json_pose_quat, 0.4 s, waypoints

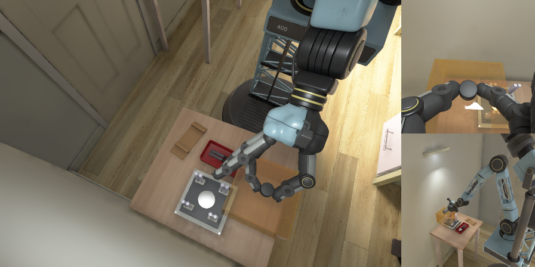R 704 107 314, 77 8 -63, 10 -99 0, 21, tips 0 -23 175, 30 105 173, 0 21 177, -30 99 175. Camera 839 55 783, -33 -26 -91, -51 86 -6
{"arm": {"position": [0.704, 0.107, 0.314], "rotation": [0.022, -0.902, -0.047, -0.428], "gripper": 0.021, "thumb": [0.000, -0.023, 0.175], "index": [0.030, 0.105, 0.173], "middle": [0.000, 0.021, 0.177], "ring": [-0.030, 0.099, 0.175]}}

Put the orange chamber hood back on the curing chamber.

{"arm": {"position": [0.739, 0.019, 0.323], "rotation": [0.022, -0.902, -0.047, -0.429], "gripper": 0.007, "thumb": [0.000, -0.003, 0.167], "index": [0.030, 0.108, 0.170], "middle": [0.000, -0.009, 0.163]}}
